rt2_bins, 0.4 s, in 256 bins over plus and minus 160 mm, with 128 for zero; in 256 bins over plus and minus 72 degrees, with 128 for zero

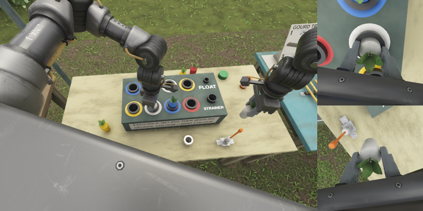R 484 -235 203, 0 0 -100, 99 13 0, 37. L 423 149 130, 0 0 -100, -100 -4 0, 38. Base. Camera 112 20 727, 46 15 -87, 31 -95 0

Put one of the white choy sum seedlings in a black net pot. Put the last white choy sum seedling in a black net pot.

0 128 128 128 128 128 128 176 128 128 136 128 128 128 139 128 128 128
